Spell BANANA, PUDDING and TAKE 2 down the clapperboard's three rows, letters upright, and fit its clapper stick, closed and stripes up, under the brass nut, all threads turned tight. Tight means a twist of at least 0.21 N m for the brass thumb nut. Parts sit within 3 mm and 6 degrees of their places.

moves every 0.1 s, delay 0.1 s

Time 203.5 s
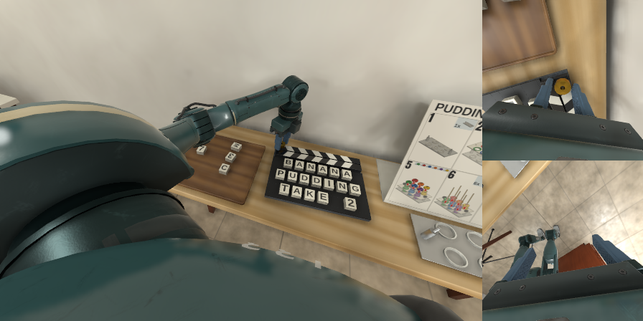C548 R606571228500600501571500430110e615539156 L541622378500600499564500577037e474574343 E545547

L500500500501477500500
L500500500500490500500
hold
hold
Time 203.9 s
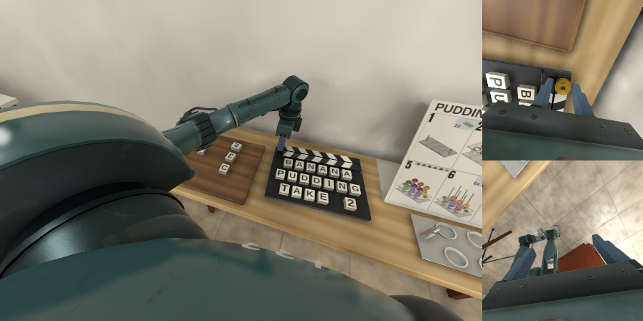C548 R606571227500600501571500430110e615539156 L540622378500600500531500595037e475576342 E545547

L500500500500500500485
hold
hold
hold
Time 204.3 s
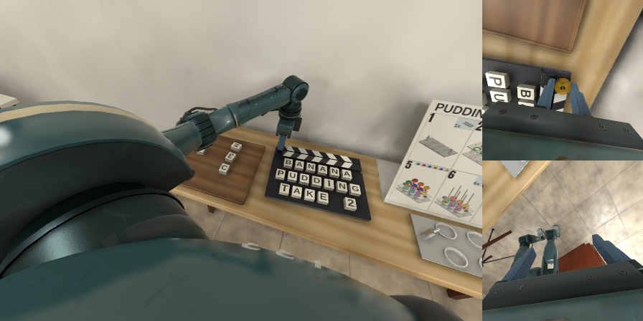C548 R606571227500600501571500430110e615539156 L540622378500600500530500595029e475576342 E545547

hold
L500500500500508500500
L500500500500520500500e497495504
L500500500499533500500
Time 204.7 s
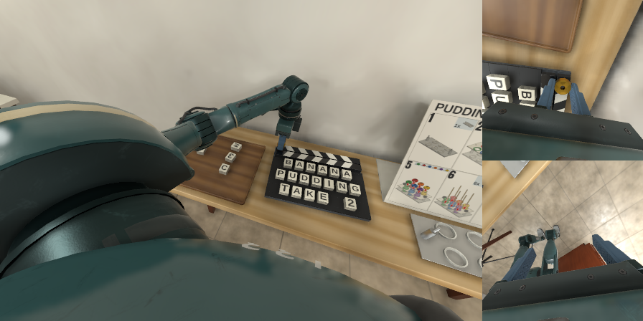C548 R606571227500600501571500430110e615539156 L540622378500600500539500592029e475576342 E545547

L500500500499543500500
L500500500499550501500
L500500500499552501500
L500500500499553501500
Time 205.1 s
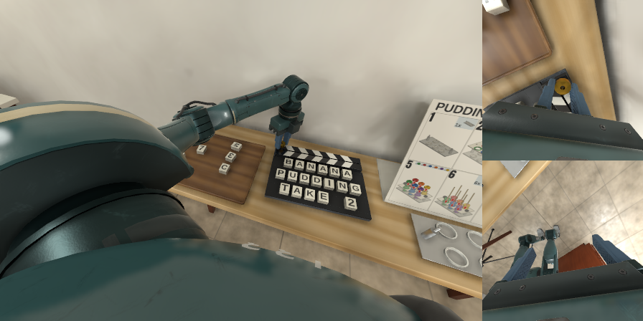C548 R606570227500600501571500430110e615539156 L541621378500600500587500550029e474573344 E545547

L500500500499552501500
L500501500499552501500e499491504
L500501500499553501500
L500501500499554501500
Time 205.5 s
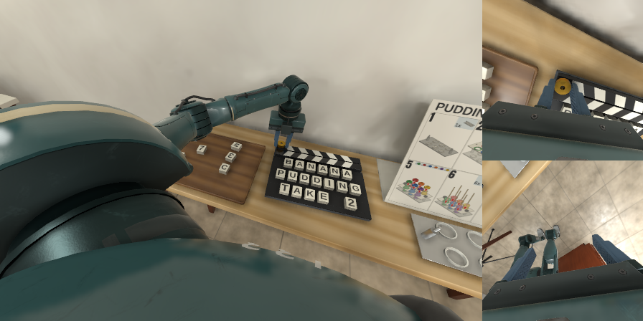C548 R606571228500600501571500430110e615539156 L541621378500600500597500475029e473570345 E545547

L500501500499553501500
L500501500499552501500
L501501500499553501500
L501501500499544501500
